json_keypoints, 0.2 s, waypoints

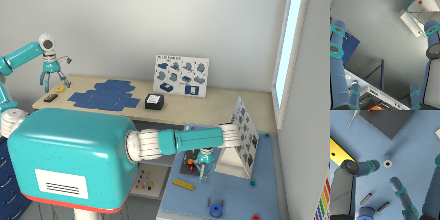R 414 -458 77, -1 0 -100, -13 -99 0, 26, tips 0 -20 123, 96 0 109, 0 20 123, -94 0 111. L 416 309 486, 0 0 -100, 0 -100 0, 126, tips 0 73 123, 73 0 123, 0 -73 123, -73 0 123. Base. Camera -902 -548 1175, 85 19 -49, 22 -98 0
{"right": {"points": [415.3, -457.5, 196.9, 417.5, -434.9, 76.9, 411.4, -480.2, 76.9], "thumb": [0.0, -19.6, 122.9], "index": [96.2, 0.0, 108.6], "middle": [0.0, 19.6, 122.6], "ring": [-93.9, 0.0, 110.7]}, "left": {"points": [416.4, 308.8, 605.5, 416.0, 235.6, 485.6, 416.2, 381.7, 485.4], "thumb": [0.0, 72.7, 123.1], "index": [72.8, 0.0, 123.1], "middle": [0.0, -72.8, 123.1], "ring": [-72.8, 0.0, 123.1]}, "base": [0.0, 0.0, 0.000]}

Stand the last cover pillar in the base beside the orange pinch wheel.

{"right": {"points": [415.1, -461.1, 197.6, 419.4, -438.7, 77.5, 409.0, -483.4, 77.6], "index": [95.7, 0.0, 108.9], "middle": [0.0, 19.7, 122.6], "ring": [-96.5, 0.0, 108.1]}, "left": {"points": [416.1, 308.6, 605.6, 415.8, 235.4, 485.8, 416.0, 381.5, 485.5]}}
